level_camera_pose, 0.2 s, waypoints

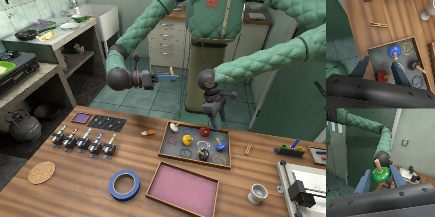R 34 387 621, 99 3 12, 13 -41 -91, 48. L 246 599 569, 33 90 -29, -66 0 -75, 60. Camera 692, -1 67 75, 100 1 0
R509597405599503512513459409048 L562650392533590471434500425060

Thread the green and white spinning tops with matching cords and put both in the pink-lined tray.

R509594407599496509507459409039
